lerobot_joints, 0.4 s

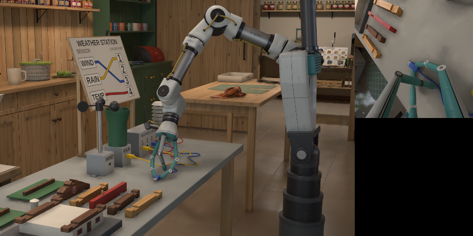R joints 125 -14 -146 93 -149 -17 82, 482 209 779, -5 56 -83, 8 -82 -56, 40, tips 0 53 154, 13 3 201, -12 3 201. Torso joints 285. Base. Camera -299 1773 1305, 41 -90 -18, -91 -41 1
{"j1.pos": 125.0, "j2.pos": -13.6, "j3.pos": -146.0, "j4.pos": 93.5, "j5.pos": -149.1, "j6.pos": -17.0, "j7.pos": 81.9, "grip.pos": 23, "thumb_x.pos": 0.0, "thumb_y.pos": 53.2, "thumb_z.pos": 154.3, "index_x.pos": 13.1, "index_y.pos": 3.4, "index_z.pos": 201.1, "middle_x.pos": -11.8, "middle_y.pos": 2.8, "middle_z.pos": 200.8, "t1.pos": 284.6, "forward.pos": 0.0, "left.pos": 0.0, "turn_left.pos": 0.0}

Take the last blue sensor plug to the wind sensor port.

{"j1.pos": 133.5, "j2.pos": -14.3, "j3.pos": -144.0, "j4.pos": 100.2, "j5.pos": -137.8, "j6.pos": -7.9, "j7.pos": 89.3, "grip.pos": 14, "thumb_x.pos": 0.0, "thumb_y.pos": 53.1, "thumb_z.pos": 154.4, "index_x.pos": -1.6, "index_y.pos": 1.2, "index_z.pos": 196.9, "middle_x.pos": 3.1, "middle_y.pos": 1.0, "middle_z.pos": 196.5, "t1.pos": 284.6, "forward.pos": 0.0, "left.pos": 0.0, "turn_left.pos": 0.0}
